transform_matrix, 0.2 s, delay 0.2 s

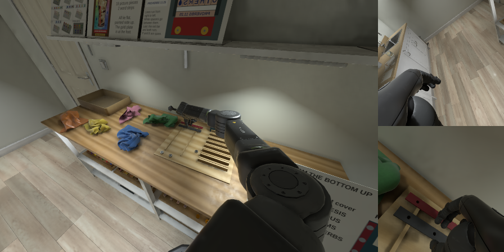R 586 -556 48, 0 0 -100, 38 -92 0, 28, tips 15 25 124, 23 68 126, 6 68 126, -10 40 66, -22 39 59. L 277 381 344, 0 0 -100, -87 -50 0, 96, tips 15 12 123, 21 -106 124, 4 -106 125, -13 -107 122, -28 -104 102. Base. Head -43 39. Camera 54 -59 623, 57 -53 -62, -68 -73 0
right matrix: 0.925 0.381 -0.002 0.586 0.381 -0.925 -0.002 -0.556 -0.003 0.001 -1.000 0.048; gripper: 0.028; thumb: 0.015 0.025 0.124; index: 0.023 0.068 0.126; middle: 0.006 0.068 0.126; ring: -0.010 0.040 0.066; little: -0.022 0.039 0.059
left matrix: 0.501 -0.865 0.001 0.277 -0.865 -0.501 0.001 0.381 -0.001 -0.001 -1.000 0.344; gripper: 0.096; thumb: 0.015 0.012 0.123; index: 0.021 -0.106 0.124; middle: 0.004 -0.106 0.125; ring: -0.013 -0.107 0.122; little: -0.028 -0.104 0.102
base: 0.000 0.000 0.000
head: -0.753 0.673

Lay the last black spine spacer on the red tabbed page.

right matrix: 0.925 0.380 -0.002 0.583 0.380 -0.925 -0.002 -0.559 -0.003 0.001 -1.000 0.040; thumb: 0.015 0.026 0.125; ring: -0.010 0.040 0.065; little: -0.021 0.039 0.060
left matrix: 0.501 -0.866 0.001 0.277 -0.866 -0.501 0.001 0.381 0.000 -0.002 -1.000 0.344
head: -0.751 0.672
